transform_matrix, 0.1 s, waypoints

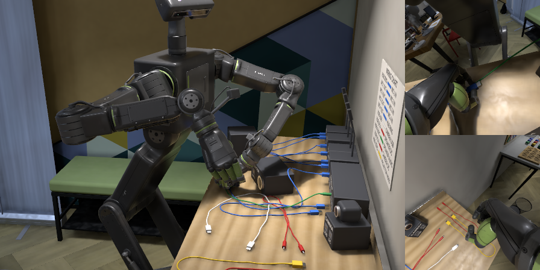R 424 -393 289, 28 47 -84, 60 -77 -22, 8, tips 18 31 106, 18 64 108, 6 44 74, -10 40 66, -21 39 60. L 192 54 0, -13 17 -98, 84 54 -2, 4, tips 19 -32 107, 18 -59 109, 6 -44 65, -10 -40 58, -21 -40 53. Base. Camera 823 -1386 794, -43 84 -35, 89 45 0
right matrix: 0.749 0.599 0.284 0.424 0.439 -0.769 0.465 -0.393 0.497 -0.224 -0.838 0.289; gripper: 0.008; thumb: 0.018 0.031 0.106; index: 0.018 0.064 0.108; middle: 0.006 0.044 0.074; ring: -0.010 0.040 0.066; little: -0.021 0.039 0.060
left matrix: -0.528 0.839 -0.133 0.192 0.821 0.544 0.175 0.054 0.219 -0.017 -0.976 0.000; gripper: 0.004; thumb: 0.019 -0.032 0.107; index: 0.018 -0.059 0.109; middle: 0.006 -0.044 0.065; ring: -0.010 -0.040 0.058; little: -0.021 -0.040 0.053
base: 0.000 0.000 0.000

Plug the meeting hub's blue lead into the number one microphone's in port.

right matrix: 0.753 0.591 0.288 0.424 0.434 -0.776 0.458 -0.393 0.494 -0.220 -0.841 0.289; index: 0.018 0.063 0.107; little: -0.021 0.039 0.059
left matrix: -0.524 0.841 -0.132 0.195 0.824 0.540 0.171 0.053 0.215 -0.019 -0.976 0.002; gripper: 0.000; thumb: 0.021 -0.055 0.093; index: 0.023 -0.037 0.094; middle: 0.006 -0.045 0.063; ring: -0.010 -0.042 0.056; little: -0.021 -0.041 0.052
